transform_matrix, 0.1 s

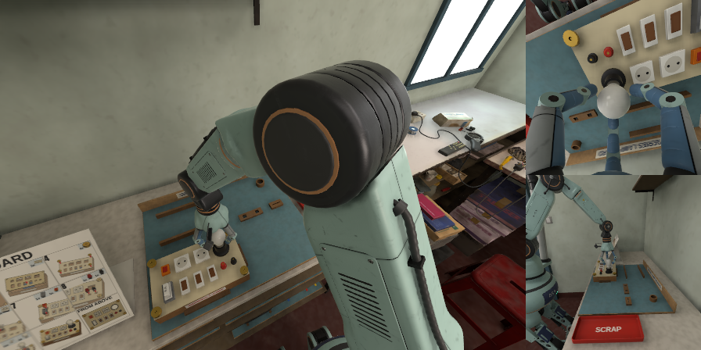R 403 193 150, 0 0 -100, 71 70 0, 54, tips 0 -35 146, 30 18 146, -30 17 147. Base. Camera 50 180 732, 67 -26 -70, -36 -93 0
matrix: -0.703 0.711 0.004 0.403 0.711 0.703 0.003 0.193 -0.001 0.005 -1.000 0.150; gripper: 0.054; thumb: 0.000 -0.035 0.146; index: 0.030 0.018 0.146; middle: -0.030 0.017 0.147
base: 0.000 0.000 0.000

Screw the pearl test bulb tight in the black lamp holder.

matrix: -0.952 0.306 0.001 0.402 0.306 0.952 -0.004 0.193 -0.002 -0.004 -1.000 0.151; index: 0.030 0.017 0.146; middle: -0.030 0.017 0.146
